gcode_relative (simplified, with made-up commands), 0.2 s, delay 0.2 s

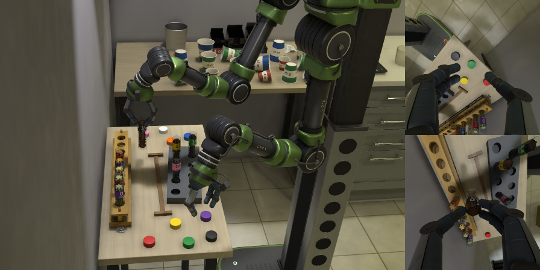R 570 -32 1118, -2 0 -100, -98 20 2, 21, tips 0 -20 145, 12 19 147, -12 18 147. L 412 365 1070, -1 -1 -100, 78 62 -1, 44, tips 0 31 145, 12 -30 147, -12 -30 147. Base. Camera 591 1386 1984, -14 -83 -54, -99 13 4

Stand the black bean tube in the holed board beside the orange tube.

T1 G91 G1 X18.6 Y-4.5 Z-17.5 A0.0 B0.2 C0.2 S6.4
T2 G91 G1 X0.0 Y0.0 Z0.0 A0.0 B0.0 C0.0 S44.2
